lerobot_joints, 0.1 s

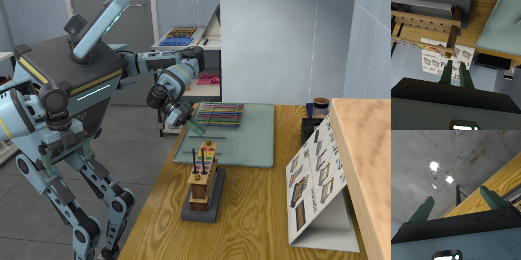R joints 141 74 -87 129 -73 103 -108, 379 -329 234, 0 0 -100, 25 97 0, 110. L joints 128 31 -102 123 33 -90 106, 574 109 179, 83 7 -55, -12 99 -6, 18. Torso joints 323. Base. Camera 1217 -954 804, -48 76 -45, 86 51 -5
{"right_j1.pos": 140.8, "right_j2.pos": 74.0, "right_j3.pos": -86.6, "right_j4.pos": 128.9, "right_j5.pos": -72.9, "right_j6.pos": 102.6, "right_j7.pos": -108.5, "right_grip.pos": 100, "left_j1.pos": 127.8, "left_j2.pos": 30.7, "left_j3.pos": -101.5, "left_j4.pos": 122.6, "left_j5.pos": 32.5, "left_j6.pos": -90.0, "left_j7.pos": 105.7, "left_grip.pos": 16, "t1.pos": 322.7, "forward.pos": 0.0, "left.pos": 0.0, "turn_left.pos": 0.0}

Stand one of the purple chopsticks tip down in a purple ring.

{"right_j1.pos": 140.5, "right_j2.pos": 74.1, "right_j3.pos": -86.8, "right_j4.pos": 129.0, "right_j5.pos": -73.2, "right_j6.pos": 102.4, "right_j7.pos": -108.5, "right_grip.pos": 100, "left_j1.pos": 128.3, "left_j2.pos": 41.1, "left_j3.pos": -99.6, "left_j4.pos": 125.5, "left_j5.pos": 42.6, "left_j6.pos": -85.1, "left_j7.pos": 100.3, "left_grip.pos": 16, "t1.pos": 324.6, "forward.pos": 0.0, "left.pos": 0.0, "turn_left.pos": 0.0}
